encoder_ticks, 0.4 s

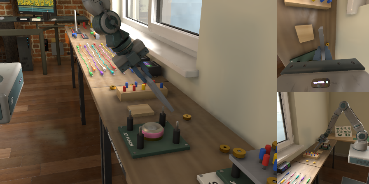R joints 4 30 -1 126 -22 -12 -73, 590 -32 146, 59 2 -81, 81 3 59, 12. Torso joints 528. Base. Camera 327 -883 428, 25 90 -35, 96 -26 2
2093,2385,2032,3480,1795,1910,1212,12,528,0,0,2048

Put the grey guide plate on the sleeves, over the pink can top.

2161,2416,1977,3622,1798,1528,1113,0,529,0,0,2048
